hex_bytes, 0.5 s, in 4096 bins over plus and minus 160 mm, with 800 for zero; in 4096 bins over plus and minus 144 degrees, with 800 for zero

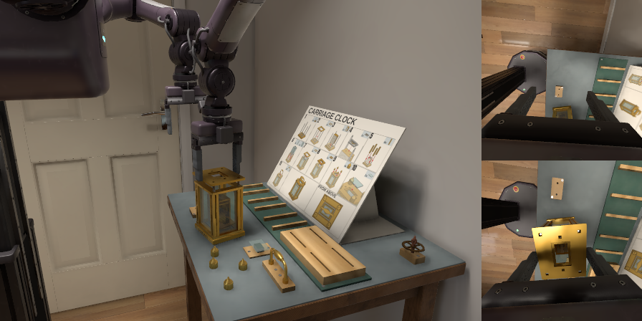R -54 251 764, 0 100 -1, 85 1 52, 88. L -153 189 971, 0 100 0, 95 0 33, 91. Base. Camera 411, 0 28 96, 100 0 0

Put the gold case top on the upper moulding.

7F58048338008008004B08008008008008008002B1800800800
